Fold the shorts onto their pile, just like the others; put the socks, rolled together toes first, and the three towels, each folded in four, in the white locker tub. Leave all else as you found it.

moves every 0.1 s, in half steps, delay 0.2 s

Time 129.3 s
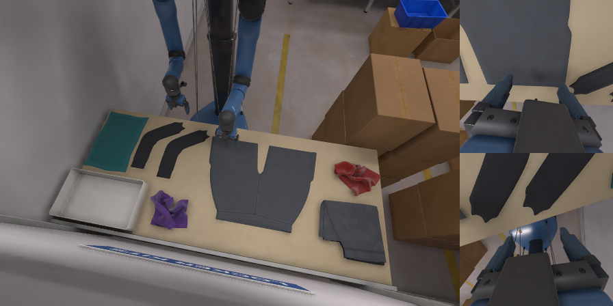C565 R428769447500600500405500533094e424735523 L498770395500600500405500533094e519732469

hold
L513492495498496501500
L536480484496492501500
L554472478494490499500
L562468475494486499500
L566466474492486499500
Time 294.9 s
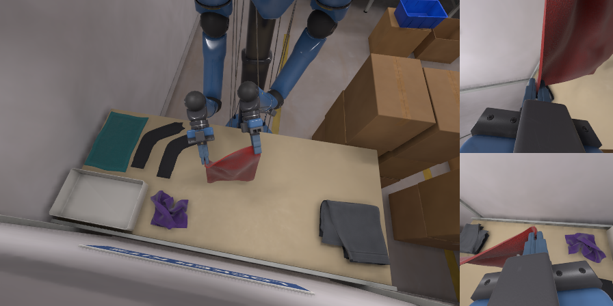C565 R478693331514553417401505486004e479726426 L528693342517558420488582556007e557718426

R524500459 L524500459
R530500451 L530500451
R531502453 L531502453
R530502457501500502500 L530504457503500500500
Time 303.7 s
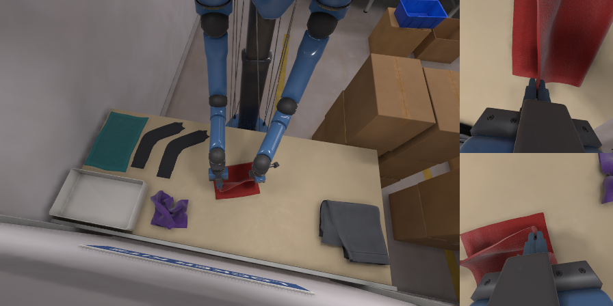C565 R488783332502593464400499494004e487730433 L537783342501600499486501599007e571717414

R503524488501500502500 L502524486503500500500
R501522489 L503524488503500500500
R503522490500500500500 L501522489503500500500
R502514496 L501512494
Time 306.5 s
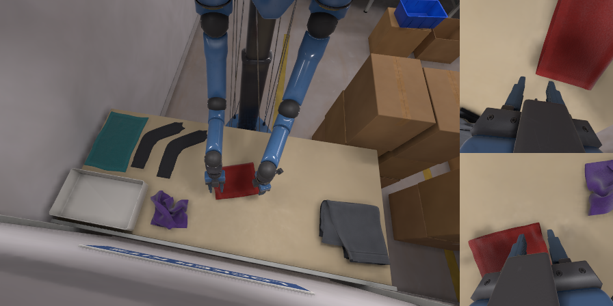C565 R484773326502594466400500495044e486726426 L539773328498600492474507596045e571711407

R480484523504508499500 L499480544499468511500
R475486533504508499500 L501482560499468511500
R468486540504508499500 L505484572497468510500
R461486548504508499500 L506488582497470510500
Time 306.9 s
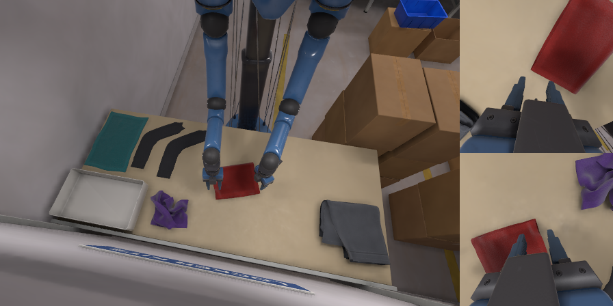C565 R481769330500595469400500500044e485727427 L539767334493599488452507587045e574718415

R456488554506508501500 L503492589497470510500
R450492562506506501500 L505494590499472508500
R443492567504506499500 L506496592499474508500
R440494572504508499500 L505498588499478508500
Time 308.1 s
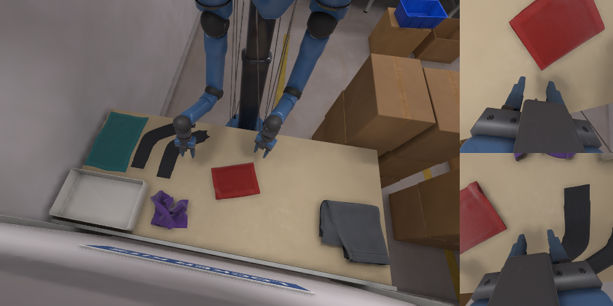C565 R445764374497597478401501516044e481734453 L542764373486597480419500558045e587734450

hold
hold
hold
hold
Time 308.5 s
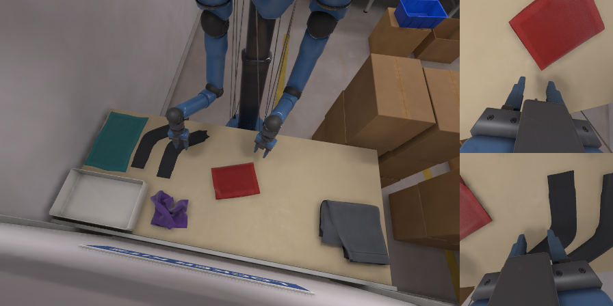C565 R438764383497598479402501518044e481735457 L542764373486597480419500558045e587734450

hold
R516502482500498500500 L488502514500506500500
R537506463500496500503 L478506530500512500504
R550508451503496500500 L473508537502514499500
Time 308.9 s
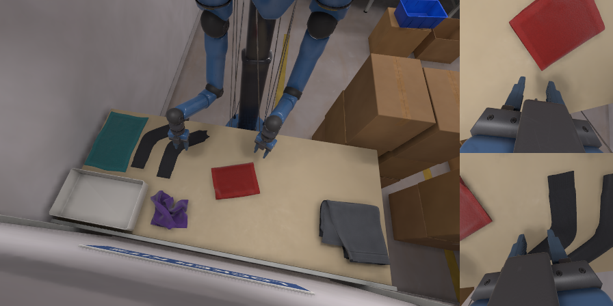C565 R438764383497598480402500518044e481735457 L542764373486597481419500558045e587734450

R554508445503494500505 L470508539502514499506
R558508442502492499500 L468510543502516499500
R562508439502492499500 L466510547502518499503
R565510437503492500500 L464510548500520500500
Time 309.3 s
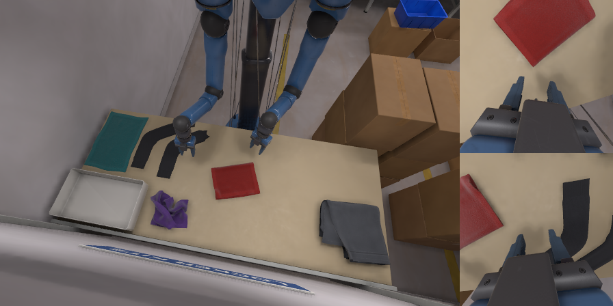C565 R448766372497598481401500515049e481734452 L536765381485597482425500566051e588734453

R566510435503492500504 L464510548500520500500
R566508435502492499500 L464510548502518499500
R562508436502494499500 L466510547502518499504
R559510439502494499500 L466510544502518499500
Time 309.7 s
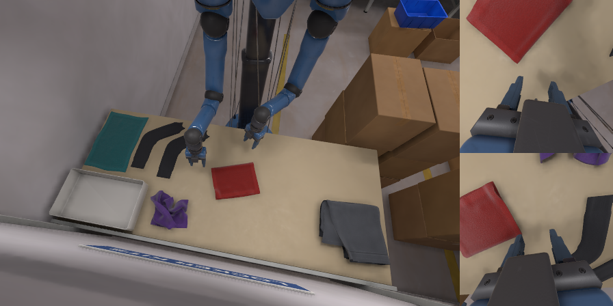C565 R462768358498599483400499509053e481732442 L528768391483597485436501576054e589735457

R555508444502494499500 L469508542503516500500
R549506452502494499500 L473506537503514500500
R542504460502494499503 L476506531500512500500
R524502476 L486504518500508500500
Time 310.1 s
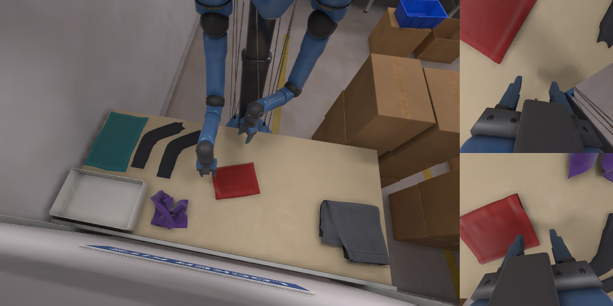C565 R475770344499599485400500504053e484729431 L521770401483598488446500584058e589735458

L497502505500502500503
hold
hold
hold
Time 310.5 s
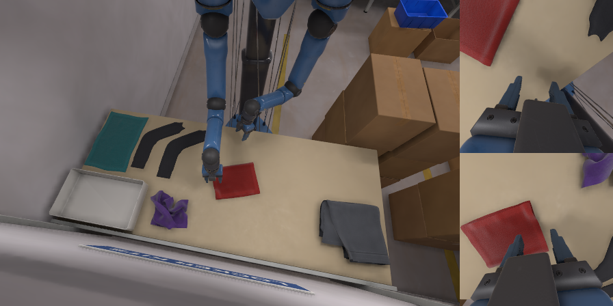C565 R481771339500599486400500501056e485726426 L518771405482598489451501587058e589735459

hold
hold
hold
B500498500
B499494498
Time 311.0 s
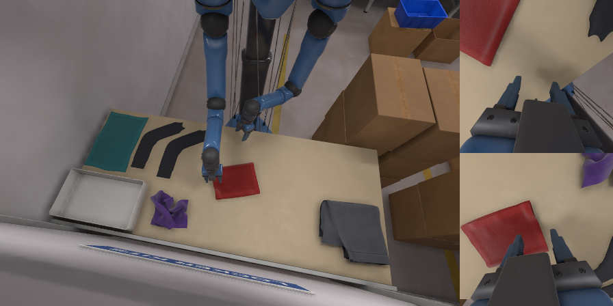C565 R481771339500599486400500501056e485726426 L518771405482598489451501587061e589735459

R500500500 L498498501 B498487496
B497480494
B496473492
B495467490
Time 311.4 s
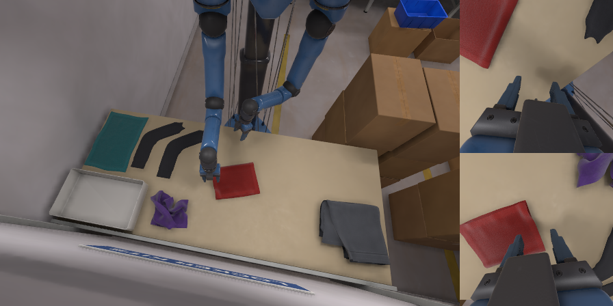C565 R477771340499599486400500502056e482726427 L514771406482598490452500588061e586735459

B494461489
B493457488
L498500501 B493454487
B493452486
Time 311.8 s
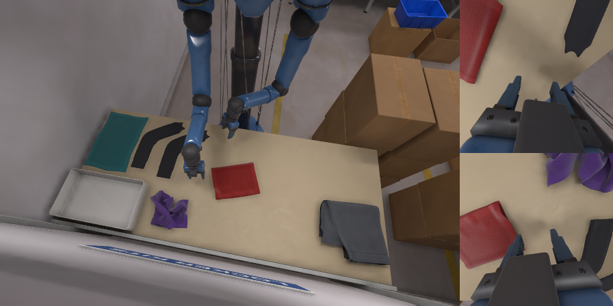C565 R456771345499599486400500505056e466726431 L495771410482598490455500589061e571735460

B492450485
B492449485
B492448485
B492448485
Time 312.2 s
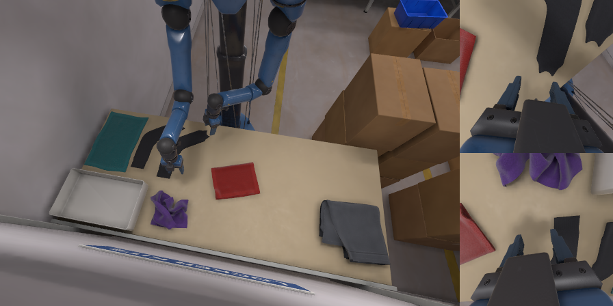C565 R428771353499599486400500510056e442726438 L470771416481598491459501591061e548735463

B492450485
B492453486
B493457488
B494461489
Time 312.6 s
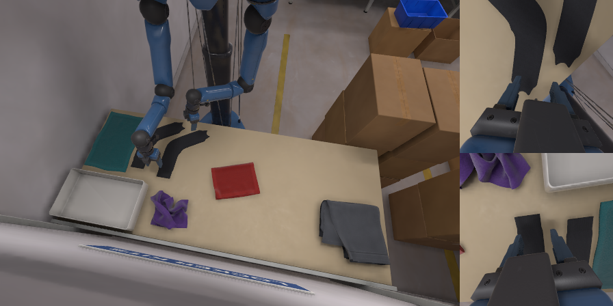C565 R398771362498599486401500514056e417726447 L444771424481598492463501593061e524735467

B495466490
B496471491
B497477493
B498484495
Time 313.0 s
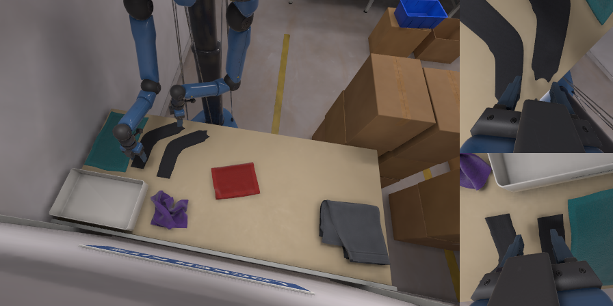C565 R378771370498599486402500518056e398726454 L425771430481598492466501594061e506735470

B498490497
hold
hold
hold
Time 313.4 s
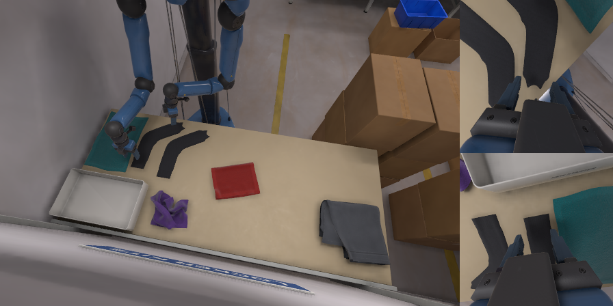C565 R370771373498599486402501519056e390726458 L417771433481598493467501594061e498735472

hold
hold
hold
hold
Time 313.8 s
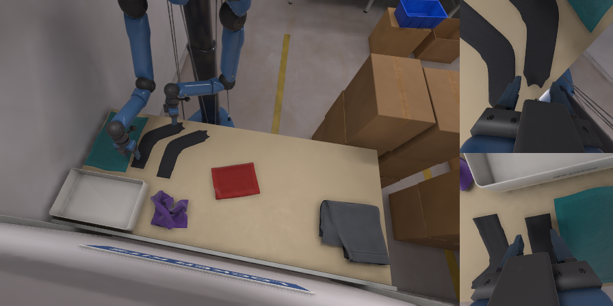C565 R371771373497599486402500519056e390726458 L419771432481598493467501594061e498735472

hold
hold
R502514499 L502514499
R500530500 L500530500
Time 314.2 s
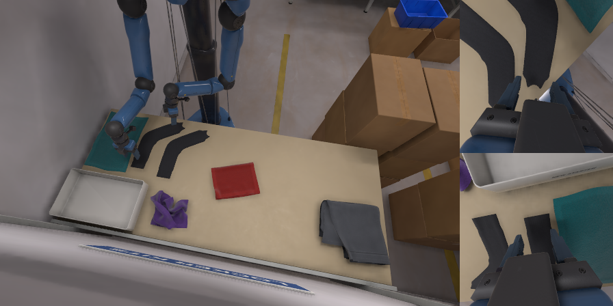C565 R370771373498599486402500519056e390726458 L418771432481598493467501594061e498735472

R501540502 L501540502
R503542500 L501542502
R503546500 L503546500
R502546499 L502548499
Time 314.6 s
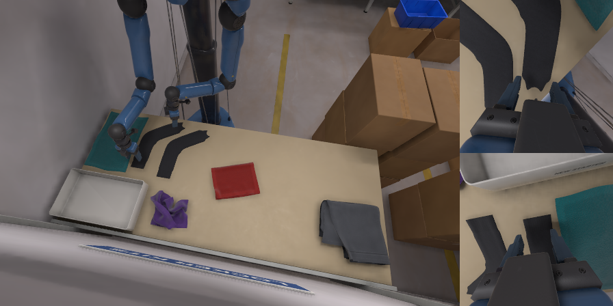C565 R371779373498599486402500519056e390727459 L418779432481598493467501594061e499735473

R502546499 L502546499
R502544499 L502544499501500502500
R501540502 L500540500
R501532502 L501532502
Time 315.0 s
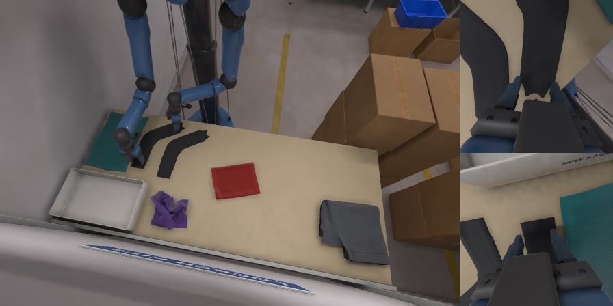C565 R371789373498599486402500519056e390727459 L419788432481598493467500594061e500735474

R501518502 L501516502
L500504500
R500498500
hold
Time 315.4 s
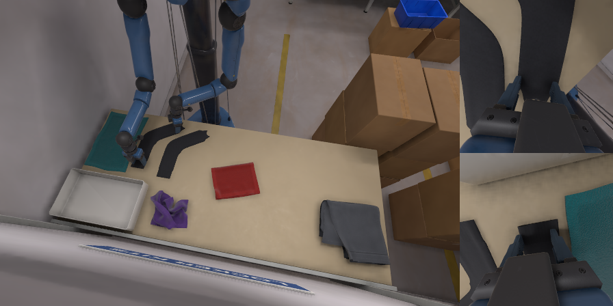C565 R371795373498599486402500519056e390727459 L419794432480598493467500594061e501735474

hold
R500502500 L500502500
L500504500
R500502500 L500504500
R499502498501500502497 L500504500500500500497
R500502500501500502509 L498504501500500500509
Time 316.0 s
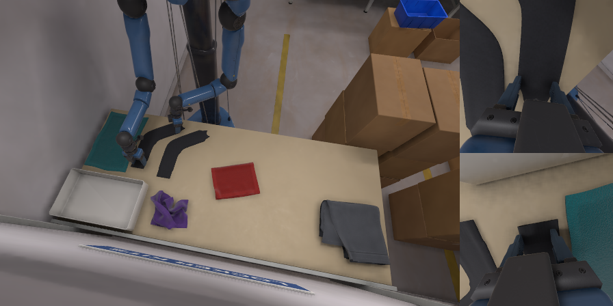C565 R371795373498599486402500519056e390727459 L419795432480598493467500594061e501735474

R502502499 L497504500
R500504500 L499504498
R500504500
R500504500 L500504500
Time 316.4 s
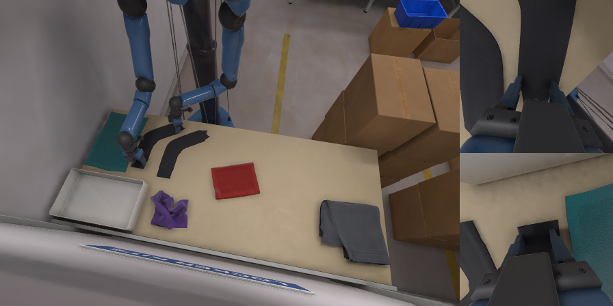C565 R371795373497599487402499519053e390726458 L418795432480598493467500594060e500735474

hold
R500504500
L500506500
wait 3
R500504500499500498495 L500506500500500500495
L500504500
R500506500
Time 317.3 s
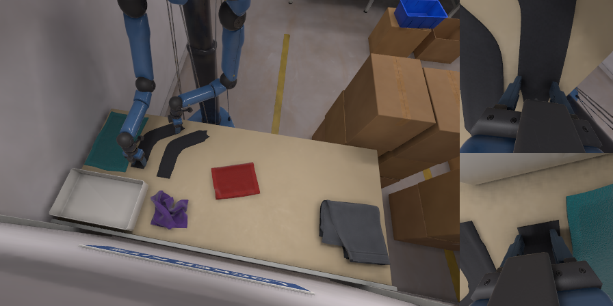C565 R371796373497599487402499519055e390726458 L418795432480598493467500595060e500735474

hold
hold
R500504500502498499495 L500506500500500500495
hold
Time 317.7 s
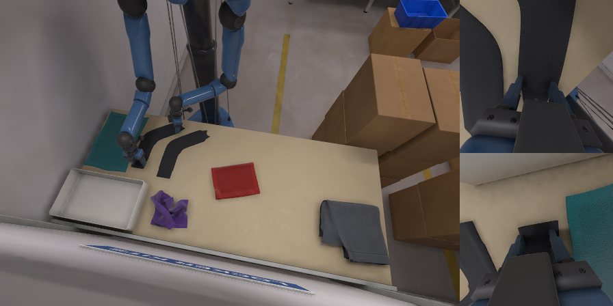C565 R371796373497599486402500519050e390726458 L418795432480598493467500595055e500735474

R500506500500500500495 L500506500500500500495
L500504500
R500504500500500500497 L502504499499500498496
hold
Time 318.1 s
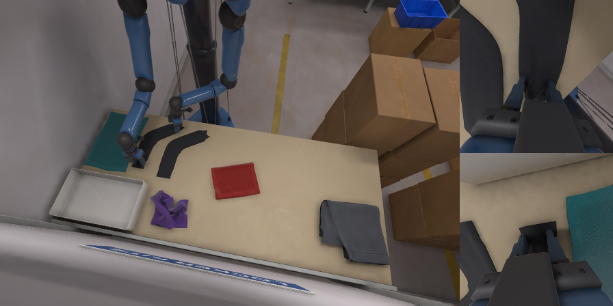C565 R371796373497599486402499518041e390726458 L418795432480598493467500595046e500735474

L500506500
R500506500499500498495 L500506500500498500495
hold
R501506502502500499495 L502504499500500500495
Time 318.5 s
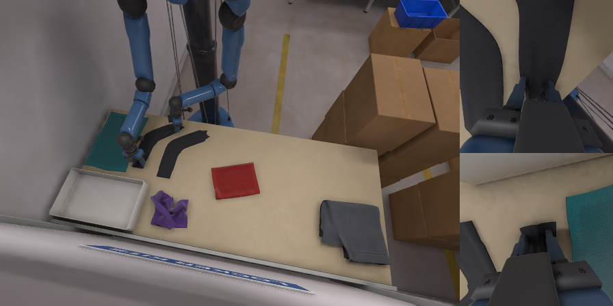C565 R371796373497599486402499518038e390726458 L418795432480598493467500595042e500735474

hold
R500506500500500500495 L500506497500500500495
hold
R501506502500500500497 L502504499500500500496
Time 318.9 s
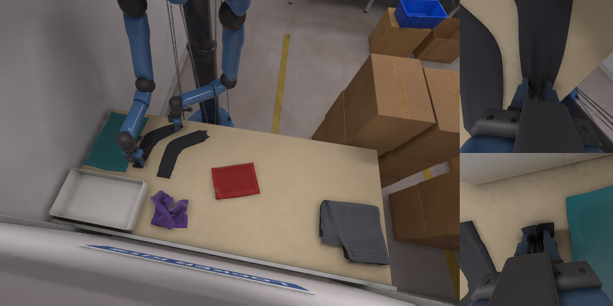C565 R371796373497599487402500518029e390726458 L418795432480598493467500594033e500735474

hold
hold
L500506500
R501506502502500499495 L500506500499500498495
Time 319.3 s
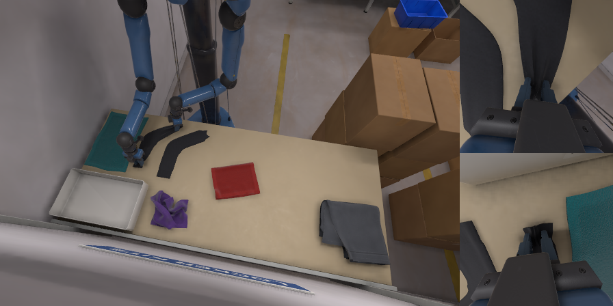C565 R371796373497599486402499518021e390726458 L418795432480598493467499594025e500735474

L502504499
R500508500499502498495 L502504499500500500495
hold
R501508502500500500496 L502506499500502500495
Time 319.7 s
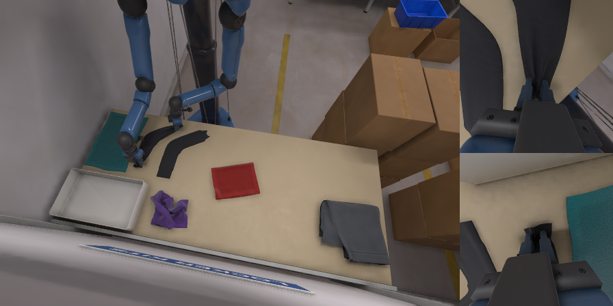C565 R371796373497599486402500518012e390726458 L418795432480598493467500594015e500735474

R501506502
R501506502502500499497 L502506499500500500497
R500508500
L502504499502500499497
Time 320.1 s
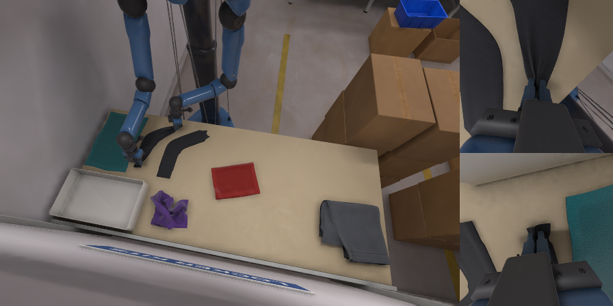C565 R371796373497599486402500519005e390726458 L418795432480598493467500595007e500735474

hold
R500506500500500500497 L499506498
hold
R500508500
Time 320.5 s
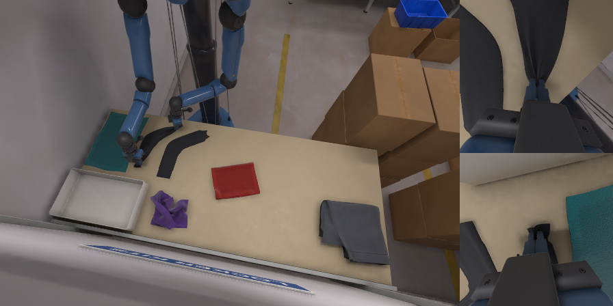C565 R371796373497599486402500519004e390726458 L418795432480598494467499594006e500735474

R500508500500500500505 L500506500499500498505
hold
L499506498500500500500
hold
hold
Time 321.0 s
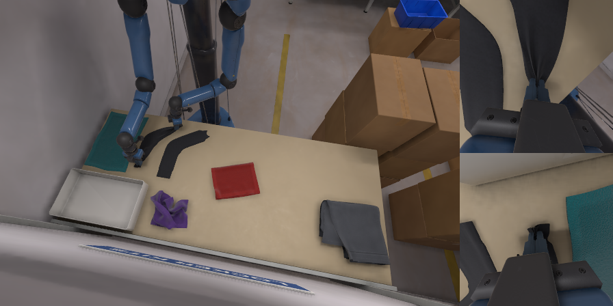C565 R371796373497599486402499519005e390726458 L418795432481598493467500594006e500735474

hold
R500494500 L502492499
R501480502 L502478499
R502468499 L502468499
R504462499 L503462500
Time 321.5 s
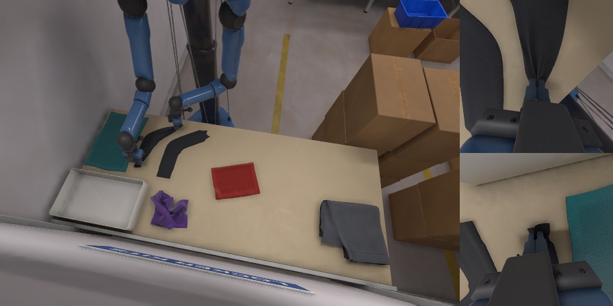C565 R371795373497599486402500519005e390726458 L418795432480598493467500595006e500735474

R504460499 L506462501500498500500
R506462498 L509462498
R509462495 L511460494500500503500
R515460493499500498500 L515460493498500504500
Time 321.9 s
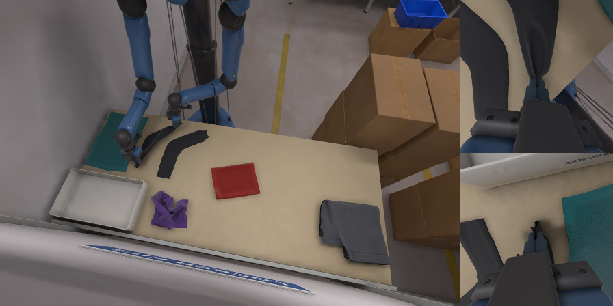C565 R372787373497599486402500519005e390727459 L419787432480598493467500594006e501735474

R524458492 L522460493498500504500
R530460489 L528460491498500504500
R533464487 L533466487497500505500
R536472487497500500500 L536474487498500504500
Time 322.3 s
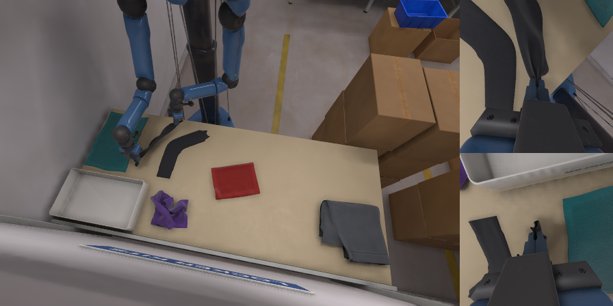C565 R375778371498599486402500519005e391726458 L422778431478597492467500594006e503735475

R536480487 L533482487500500503500
R533488487 L533488487500500503500
R532492485 L533492487
R533496487 L534496489
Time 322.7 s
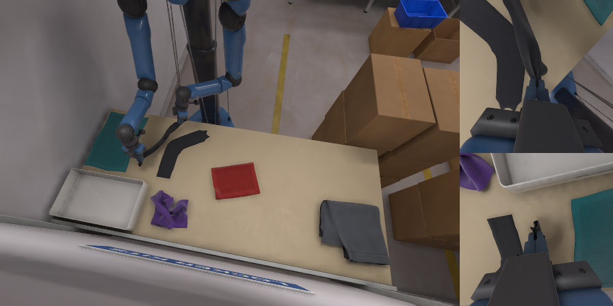C565 R383772368497599484402500519005e394726456 L430772428474596491467500594006e508735478

R533498490 L533496487
R528498491 L530498489
R516498495 L516500495
hold
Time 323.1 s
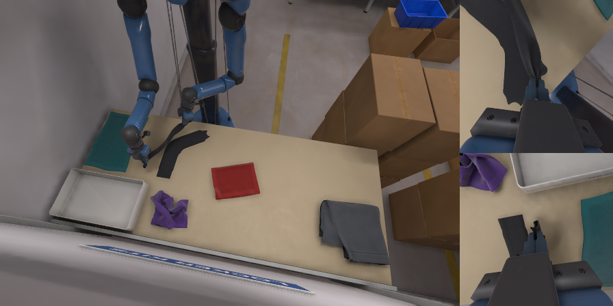C565 R390771365498599485402501519005e396725453 L437770425473596491467499594006e511735481

R500500500
hold
hold
hold
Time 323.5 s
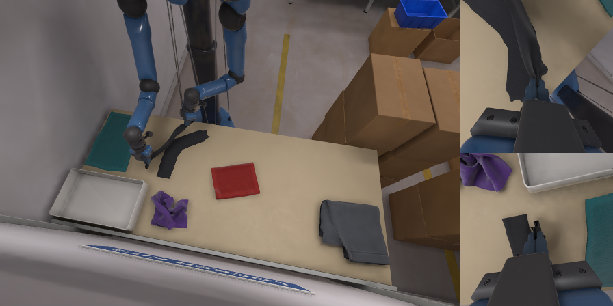C565 R392771365498599484402501519005e397724453 L440770424474596491467500594006e511735482

hold
hold
hold
hold
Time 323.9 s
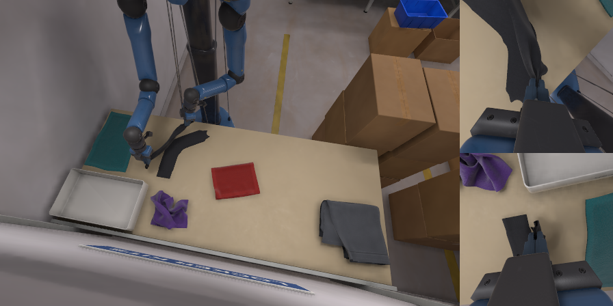C565 R392771365498599484402501519005e397724453 L440770424474596491467500594006e511735482

hold
hold
R512504496 L512504496
R524508492 L524508492500500497500
R529512488 L530512489
